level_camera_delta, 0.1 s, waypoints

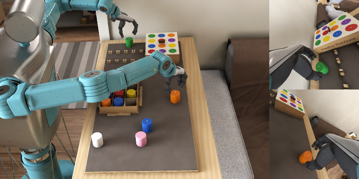R 115 910 1143, 0 100 0, 73 0 68, 56, tips 15 12 124, 24 82 125, 7 82 125. L -94 903 1626, 0 100 0, -89 -1 -45, 56, tips 14 -11 124, 24 -82 125, 7 -82 125. Base. Camera 997, -4 62 78, 100 6 0

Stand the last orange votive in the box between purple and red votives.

R499500500499500499501t500500500i500500500m500500500 L500506506501499500500t500500500i500500500m500500500 B500500500
